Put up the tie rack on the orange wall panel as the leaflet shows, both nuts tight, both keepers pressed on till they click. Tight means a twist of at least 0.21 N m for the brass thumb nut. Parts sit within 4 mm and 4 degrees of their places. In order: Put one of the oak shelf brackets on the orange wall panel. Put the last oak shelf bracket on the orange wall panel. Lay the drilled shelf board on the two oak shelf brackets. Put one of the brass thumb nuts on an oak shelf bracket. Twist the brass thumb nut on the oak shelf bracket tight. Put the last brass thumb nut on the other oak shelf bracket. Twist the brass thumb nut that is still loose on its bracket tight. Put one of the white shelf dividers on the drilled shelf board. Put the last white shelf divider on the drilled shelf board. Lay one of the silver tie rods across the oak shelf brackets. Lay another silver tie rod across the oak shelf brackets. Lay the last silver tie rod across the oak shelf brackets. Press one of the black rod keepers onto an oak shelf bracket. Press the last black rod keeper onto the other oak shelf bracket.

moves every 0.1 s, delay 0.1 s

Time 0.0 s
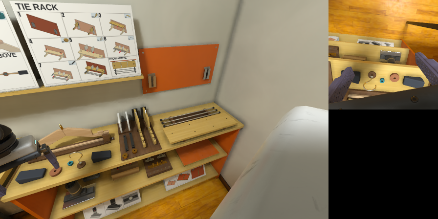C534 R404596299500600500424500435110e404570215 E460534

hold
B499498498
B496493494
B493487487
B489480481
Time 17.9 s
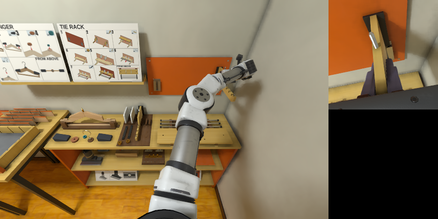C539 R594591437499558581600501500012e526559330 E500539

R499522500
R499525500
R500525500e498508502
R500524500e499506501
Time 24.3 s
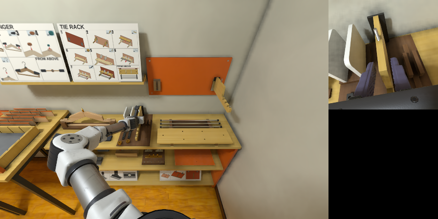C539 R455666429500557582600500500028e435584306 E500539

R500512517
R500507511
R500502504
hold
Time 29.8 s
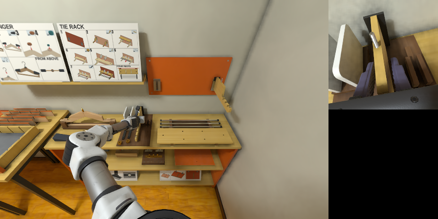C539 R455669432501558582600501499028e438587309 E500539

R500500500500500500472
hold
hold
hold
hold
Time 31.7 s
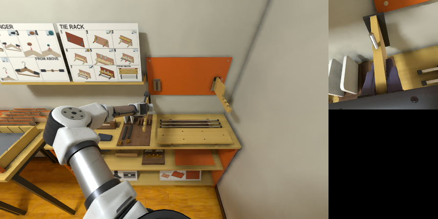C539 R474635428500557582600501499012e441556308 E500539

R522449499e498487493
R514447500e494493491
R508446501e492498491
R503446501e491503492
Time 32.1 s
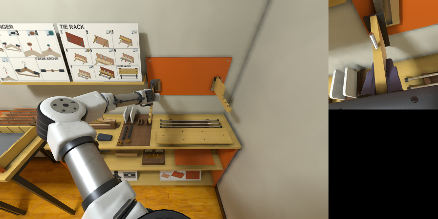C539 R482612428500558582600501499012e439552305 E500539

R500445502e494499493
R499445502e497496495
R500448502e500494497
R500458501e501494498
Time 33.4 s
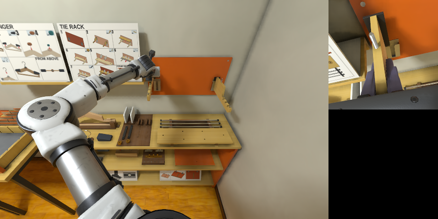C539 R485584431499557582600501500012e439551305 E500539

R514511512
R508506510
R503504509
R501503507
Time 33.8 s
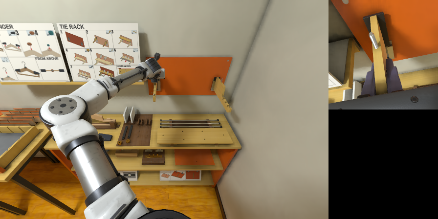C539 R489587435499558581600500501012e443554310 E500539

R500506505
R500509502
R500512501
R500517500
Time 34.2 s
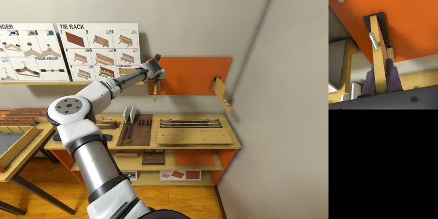C539 R489590437499558581600500501012e443556311 E500539

R500521500
R500524500e499510503
R499525500e499509502
R500524500
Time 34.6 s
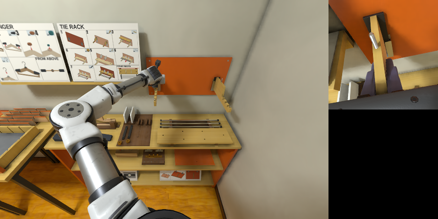C539 R489599437500558582600500501012e443560311 E500539

R499522500
R500517500500499500500
R499512501
hold
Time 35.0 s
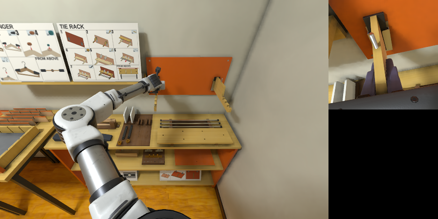C539 R489607436499558582600500501012e442563312 E500539

R499502501
hold
hold
R499501501500500500526
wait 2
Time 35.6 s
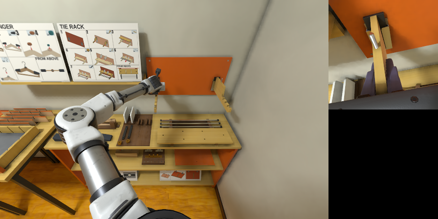C539 R489607437500558582600500500012e442564312 E500539

hold
hold
hold
hold
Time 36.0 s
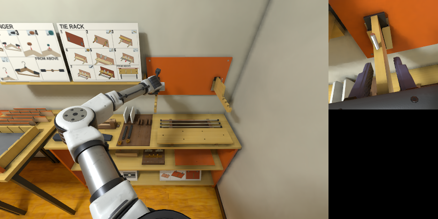C539 R489608437500558582600500501038e442564312 E500539

hold
hold
R501492488500500501500
R501484476
R501474463
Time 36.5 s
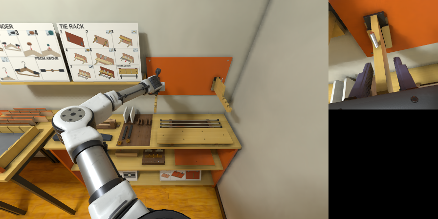C539 R489605432499558582600501501038e440561309 E500539

R503471457500500499500
R511476453501499495500e482481472
R521484453502497491500
R531494455504496487500
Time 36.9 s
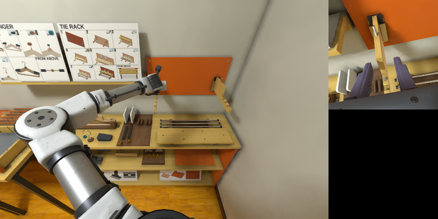C539 R493595415501556583600495502038e432555299 E500539

R537502458505495484500
R539508462505494482500
R539512464505494481500
R538517468506494482500
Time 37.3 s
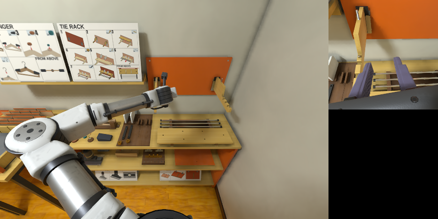C539 R508597399507549587595471509038e429565297 E500539

R537522472506494482500
R535529477506495482500
R534534480506495482500
R533538482506494482500
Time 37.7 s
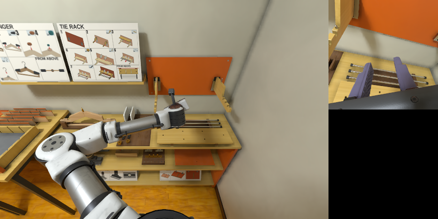C539 R522607388511539591584447512038e431585302 E500539

R532539484506494482500
R532540484506494482500
R531540484506494482500
R531540484506494482500
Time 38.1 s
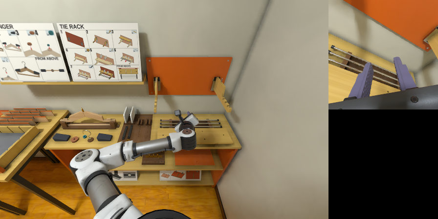C539 R535623381512529595566427514038e440611304 E500539

R531540485506494483500
R529541485506494483500
R526543485506494482485
R521545485507494482500
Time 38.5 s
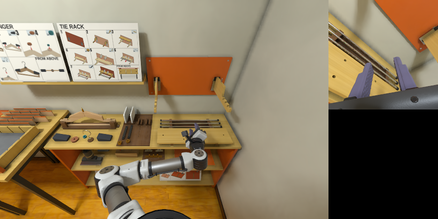C539 R547640375510518598545411512038e452633299 E500539

R517548486507495482500e523537478
R512551486506495482500e520531478
R507552487506494483500
R502553488505494483500
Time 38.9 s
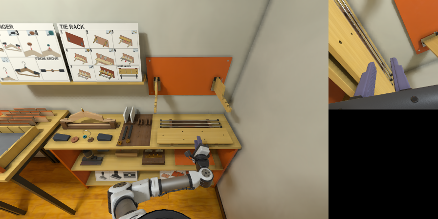C539 R553660369505507600521402506023e461647290 E500539

R499551490505495484500
R497542492504496487500
R498531494503497491500
R499517496501498495500
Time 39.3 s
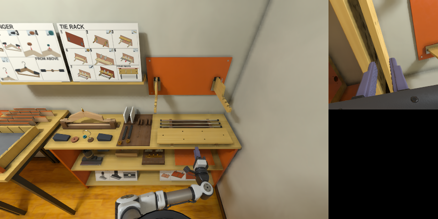C539 R552677365500500600502400500023e467654284 E500539

hold
R499501500
R499500501500500500500
hold
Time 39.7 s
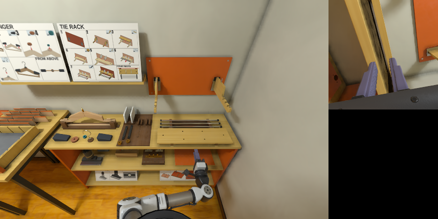C539 R552678365500500600500400500023e468654283 E500539

hold
R500496511
R500493522500500499500
R500493528
R501495526
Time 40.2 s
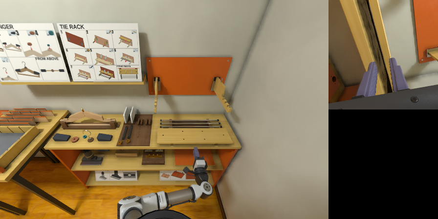C539 R552677371500500600500400500023e469654285 E500539

R500496524
R500498522
R500500521
R500500521
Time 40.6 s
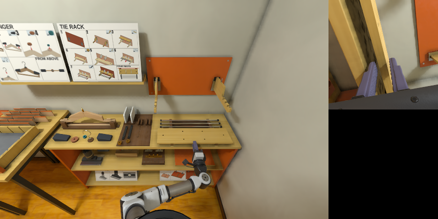C539 R552676380500500600500400500023e472653289 E500539

R500499521
R499499519
R500500511
hold
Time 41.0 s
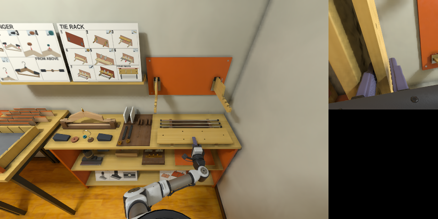C539 R552676389500500600500400500023e474652292 E500539

hold
R500499500501500500477
hold
R500500500500500500500
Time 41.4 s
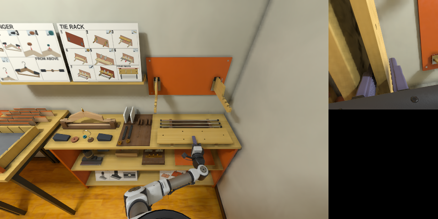C539 R552676389500499600500400499023e474652292 E500539

hold
hold
hold
hold
hold
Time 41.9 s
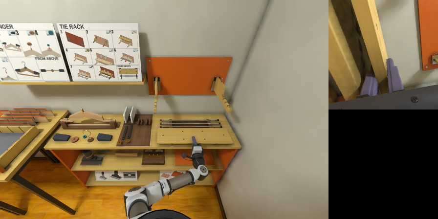C539 R552676389500500600500400500014e474652292 E500539

hold
hold
hold
R500498500
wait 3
R500490497
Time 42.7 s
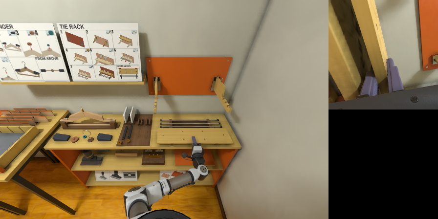C539 R552676389500500600500400500014e473652291 E500539

R501481493
R502471487500500500500
R503465481
R505457474499500500500
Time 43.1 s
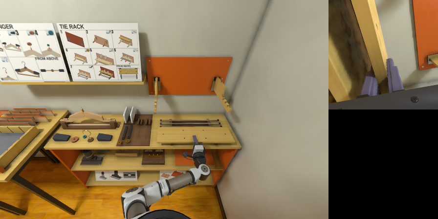C539 R553664382499502600500400502014e470651290 E500539

R506453470499500499500e490497498
R506450469498501499500
R506450469499501500500
R506448471499500500500
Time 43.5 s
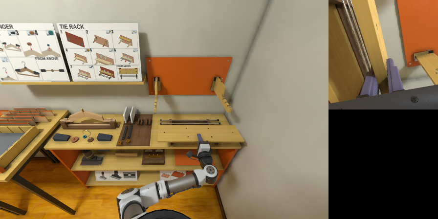C539 R555648372500506600501400506014e467650290 E500539

R507447473499500499500
R507445477499500499500
R506444481499501499500
R505442485499500499500
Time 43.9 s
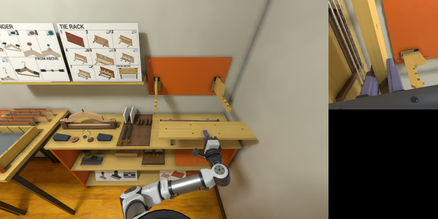C539 R557627362499510599500401510014e473651292 E500539

R505441488499500499500
R505440491499500500500e529487530
R505440495499501500500e526479536
R504439498499501499500e526472539
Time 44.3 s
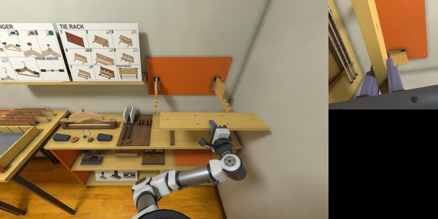C539 R559601359500515599501401515014e484647303 E500539

R502441502e524468538
R498447515e514468532
R493456531e503473524
R488472545503499500500e489485512
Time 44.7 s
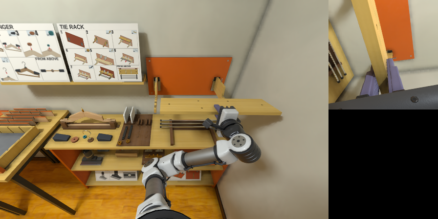C539 R558584365500516599500401516014e491634316 E500539

R486487552505499500500e481494502
R484498556505499500500e478500496
R484501557505499500500e480500496
R484502557505499499500e483499497
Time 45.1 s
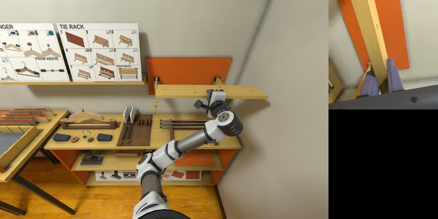C539 R553581386500511599500401511014e484632317 E500539

R484502557505500500500e485496499
R484502556505500500500e488495501
R483502556505499500500e491493503
R484502555505499500500e494491505
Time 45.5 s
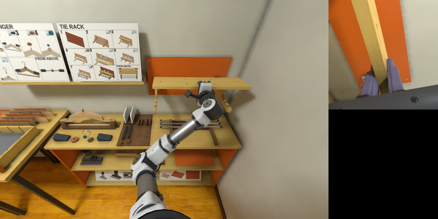C539 R547582409500506600500400506014e480629317 E500539

R484501552505499500500e496490506
R487502543505500500500e498491505
R490501532
R495500517
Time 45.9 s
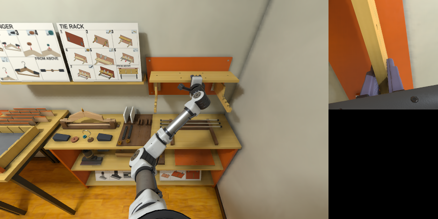C539 R542583427500501600500400501014e479625320 E500539

hold
hold
R499500499502499500500
hold
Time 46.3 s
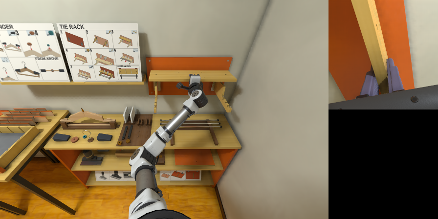C539 R541583429500501600500400501014e479625320 E500539

R500499500502500500500
hold
hold
R498501506
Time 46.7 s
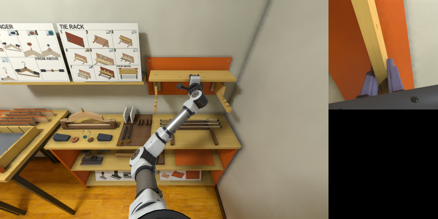C539 R541583429500500600500400500014e479625320 E500539

R497504511
R497507511
R498508506
hold
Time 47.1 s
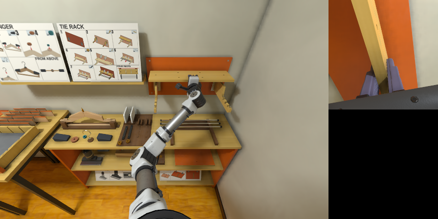C539 R541586432500500600500400500014e480626320 E500539

hold
R500498500
hold
hold
R500499499502500499500
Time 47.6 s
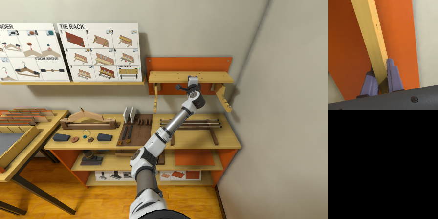C539 R541587433500500600500400500014e480626320 E500539

R500501499
R500503500
R500504500
R500504500
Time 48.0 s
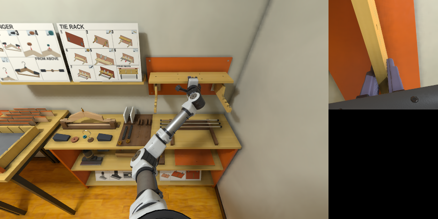C539 R541589433500499600499400499014e480627319 E500539

R500503499
R500503500
R499503500
R499504500
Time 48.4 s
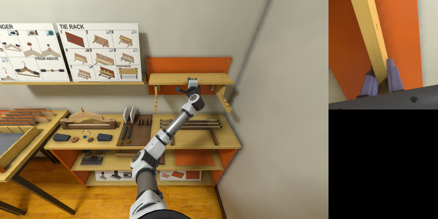C539 R541591433500499600500400499014e480628318 E500539

R500504499
R500504499
R500504499
R500503500
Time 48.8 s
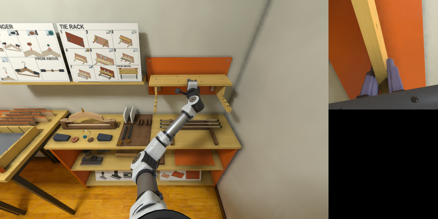C539 R540593433500499600499400499014e480630317 E500539

R500503500
R500502499
R500501499
hold
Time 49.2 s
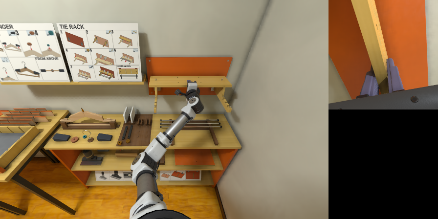C539 R540595433500499600500400499014e480630317 E500539

hold
R500500499500499499514
R500500499500499500512
hold
R500499500501500500500
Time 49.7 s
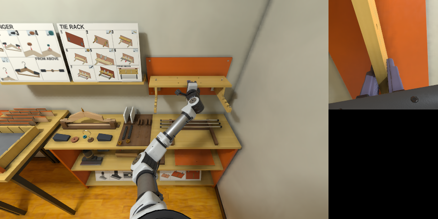C539 R541595433499500600500400500015e481630317 E500539

hold
hold
hold
hold
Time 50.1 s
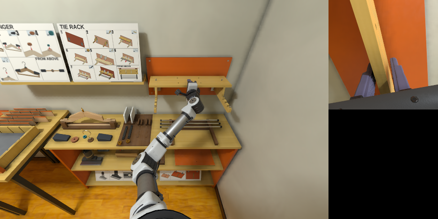C539 R541595433499499600500400499026e481630317 E500539

hold
hold
hold
R500501500
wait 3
R500501486
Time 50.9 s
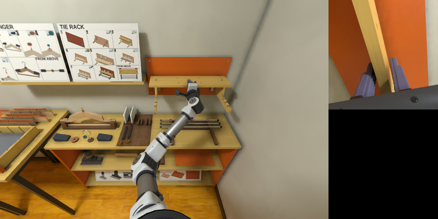C539 R541595433499499600500400499026e481630317 E500539

R499501471e491512488
R491501460
R479500458500500500500
R464502464
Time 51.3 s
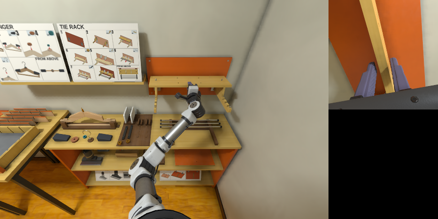C539 R538595421499499600500400499026e475637310 E500539

R452502473
R445502479
R444503480e470514464
R445503480500500501500
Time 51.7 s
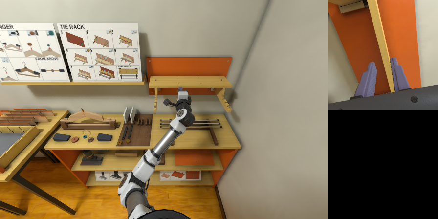C539 R520596410500499600500400499026e465645296 E500539

R445502480
R445502480
R445503480
R445502479
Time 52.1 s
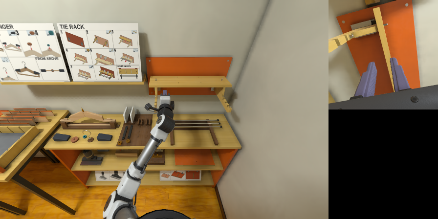C539 R495597401500499600500400499026e455649280 E500539

R446502479e475499461
R446500478
R447497476
R449493473499500499500
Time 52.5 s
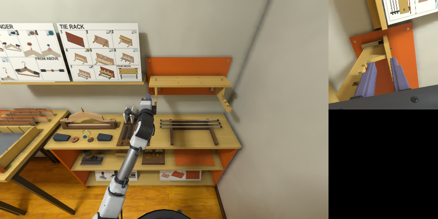C539 R473597392500499600500400499026e445648264 E500539

R451490471499499499500
R453487469499499499500
R455484467499499499500
R457481465498499499500
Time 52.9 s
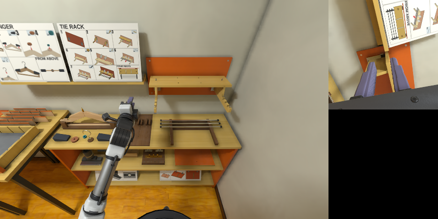C539 R456592382499500600499400500026e436641248 E500539

R459479464498499498500
R460480464498498497500
R459485464496496496519
R458497465493491492500
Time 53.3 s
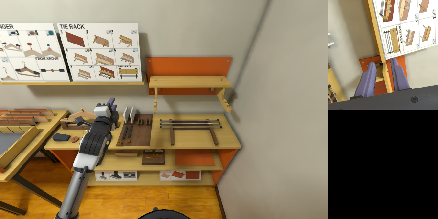C539 R440585367496503600496400502026e429631232 E500539

R459510468489487488500
R467525476487484484500
R476535484485483483500
R483542491485482482500
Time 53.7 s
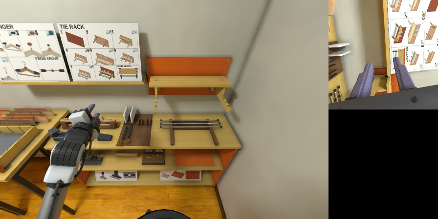C539 R425590356480520596477404515045e430631226 E500539

R487544494485482482500
R488545494485482482500e498501515
R489544494484482482500
R489543493484482482500
